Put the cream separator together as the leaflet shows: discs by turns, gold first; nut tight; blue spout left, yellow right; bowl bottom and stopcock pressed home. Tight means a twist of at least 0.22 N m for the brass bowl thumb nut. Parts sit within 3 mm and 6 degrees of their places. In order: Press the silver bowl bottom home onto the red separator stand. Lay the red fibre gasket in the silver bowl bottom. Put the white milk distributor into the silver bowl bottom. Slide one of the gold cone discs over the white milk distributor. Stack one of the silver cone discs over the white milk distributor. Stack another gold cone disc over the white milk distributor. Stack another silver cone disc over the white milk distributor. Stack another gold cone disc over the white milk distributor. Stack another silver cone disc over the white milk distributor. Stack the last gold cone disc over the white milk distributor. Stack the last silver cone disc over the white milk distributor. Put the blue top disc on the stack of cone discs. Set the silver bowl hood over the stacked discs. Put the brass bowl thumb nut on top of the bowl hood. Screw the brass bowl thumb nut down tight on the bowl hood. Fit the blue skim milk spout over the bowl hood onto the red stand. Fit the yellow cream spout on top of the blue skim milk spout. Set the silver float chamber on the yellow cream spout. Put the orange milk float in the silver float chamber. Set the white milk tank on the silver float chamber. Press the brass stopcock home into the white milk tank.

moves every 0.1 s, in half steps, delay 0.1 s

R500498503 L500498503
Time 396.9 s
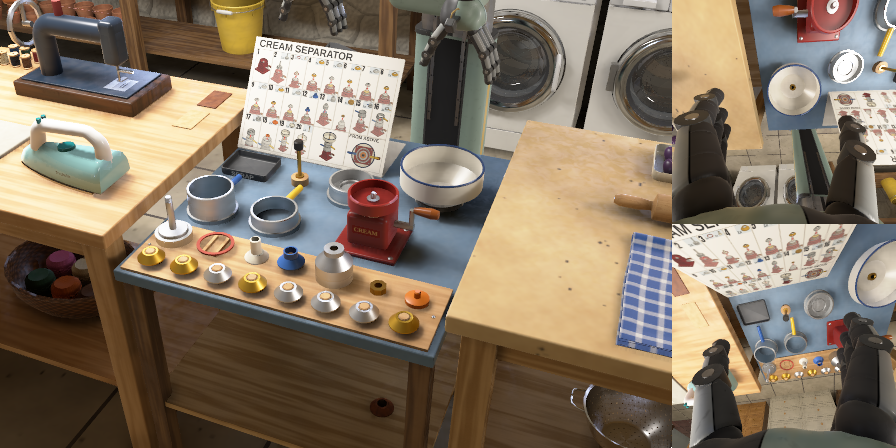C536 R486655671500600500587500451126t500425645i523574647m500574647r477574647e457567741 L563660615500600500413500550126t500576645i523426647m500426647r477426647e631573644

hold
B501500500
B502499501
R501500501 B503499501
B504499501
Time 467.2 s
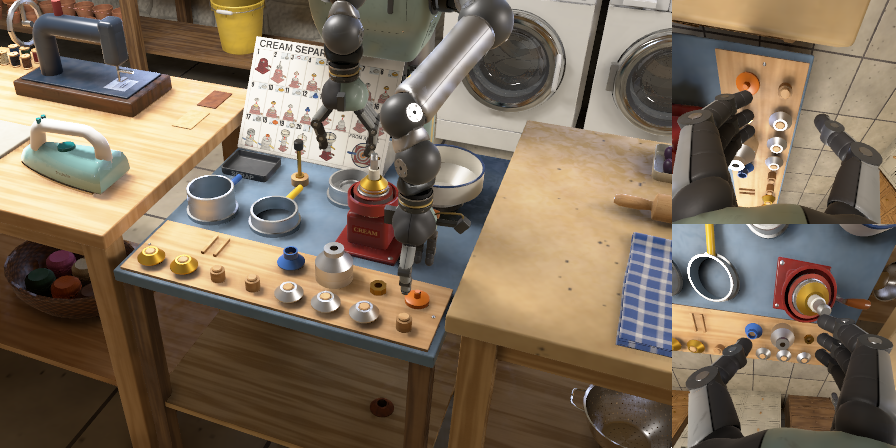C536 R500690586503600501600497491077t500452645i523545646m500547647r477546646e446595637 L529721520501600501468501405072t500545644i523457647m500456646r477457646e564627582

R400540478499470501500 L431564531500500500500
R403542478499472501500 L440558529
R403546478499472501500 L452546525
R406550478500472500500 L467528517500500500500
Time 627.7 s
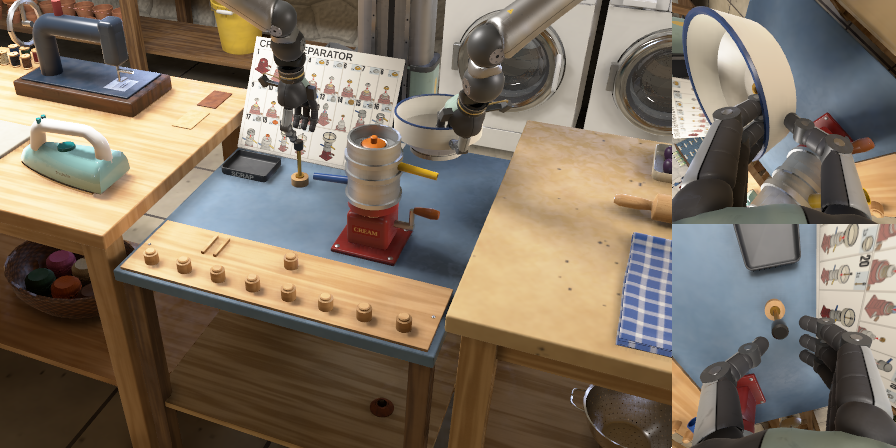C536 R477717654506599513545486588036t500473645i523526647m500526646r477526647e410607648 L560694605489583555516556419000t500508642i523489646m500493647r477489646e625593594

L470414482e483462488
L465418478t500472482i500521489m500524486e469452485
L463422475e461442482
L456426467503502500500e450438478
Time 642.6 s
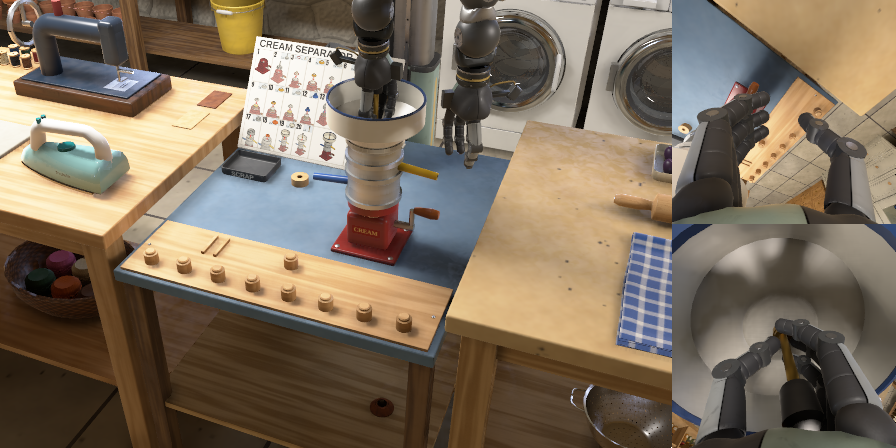C536 R520676591505599512545487589017t500484644i523504644m500518647r477508645e463573626 L560679559500600500515500401034t500526645i523475647m500475647r477475647e618575592

Rt500486501i500521502m500511500r500518502
Rt500492501i500515501m500507500
R500496503t500497500m500502500 L500498503
R500480503r500503500
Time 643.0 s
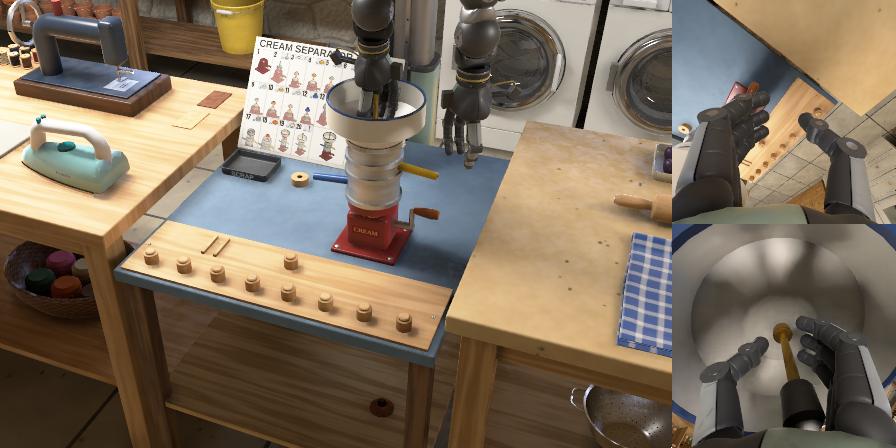C536 R520676591505599512545487589038t500472645i523524646m500527647r477524647e463573626 L560679559500600501515501401034t500526645i523475647m500475647r477475647e618575592

R498460504m500499500
R498438504m500499500
R498420504
R500410503
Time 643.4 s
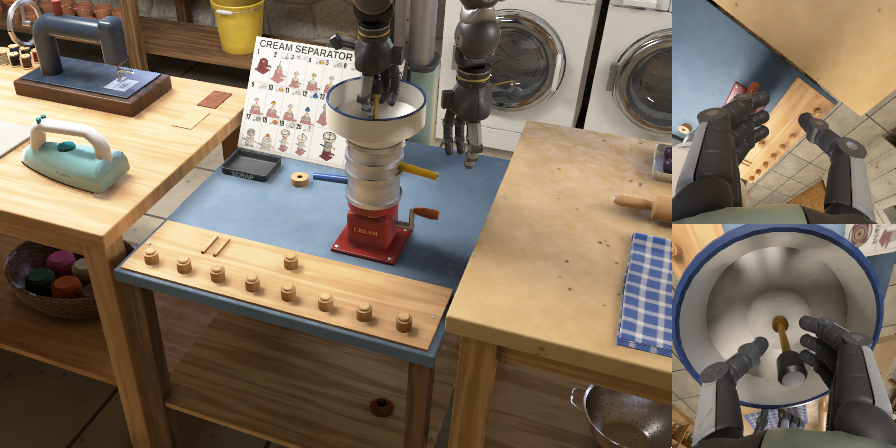C536 R520664591505599511545487589037t500472644i523526646m500526647r477526647e461565628 L560679559500600501515501401034t500526645i523475647m500475647r477475647e618575592

R493412504
R470432514499500501500e475454520
R444460528496500501500e447464522
R419484537494500503500
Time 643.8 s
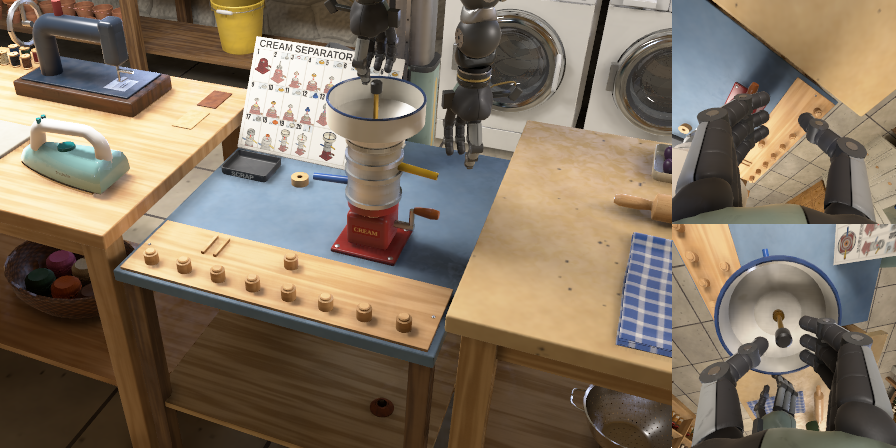C536 R514649593504599510545490589037t500472644i523526646m500526647r477526647e454555632 L560680559500600501515501401034t500526645i523475647m500475647r477475647e618575592

R407500540494500503500
R405506542493500504500
R408506542493500504500
R416504539493500504500
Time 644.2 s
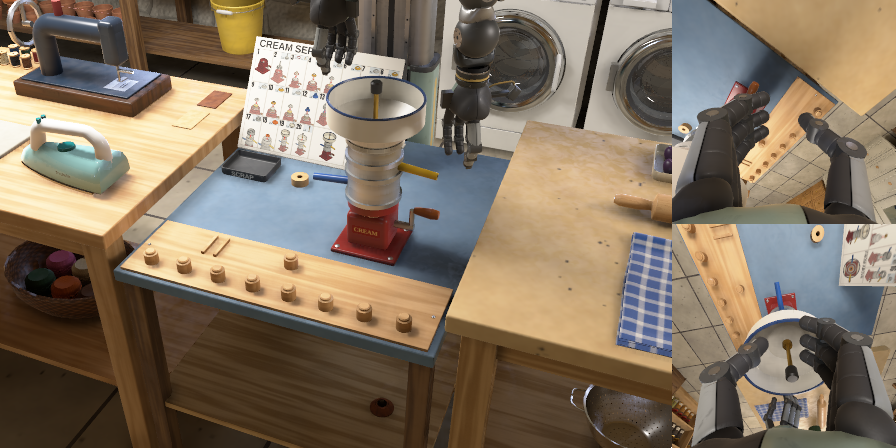C536 R493650602502600504545496589037t500472644i523526646m500526647r477526647e434553640 L560679559500600501515501401034t500526645i523475647m500475647r477475647e618575592

R424504535494500503500e439492537
R441504528496500501500
R461502520497500503500
R478500512
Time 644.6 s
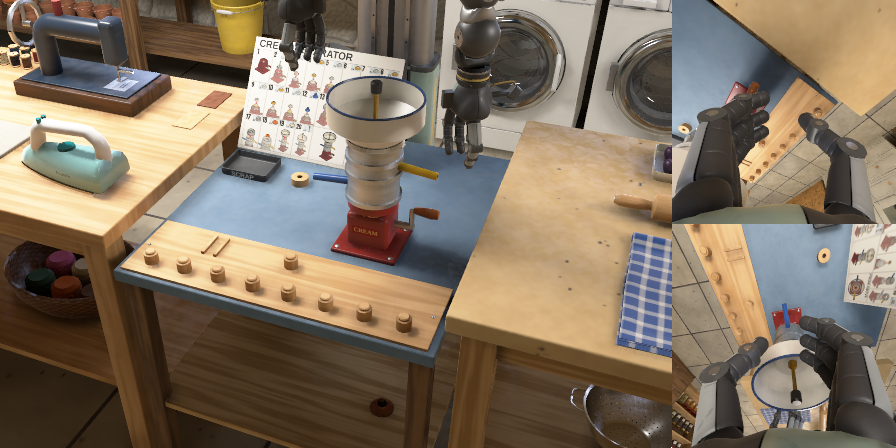C536 R480651607500600500545500589037t500472644i523526646m500526647r477526647e423552647 L560679559500600501515501401034t500526645i523475647m500475647r477475647e618575592

hold
R500500503
hold
hold
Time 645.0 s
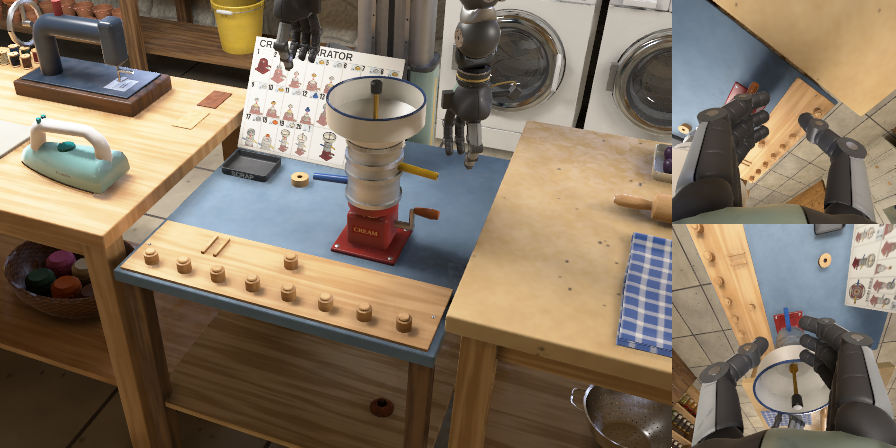C536 R480651607500600500545500589037t500472644i523526646m500526647r477526647e423552647 L560680559500600501515501401034t500526645i523475647m500475647r477475647e618575592

hold
hold
hold
hold
hold
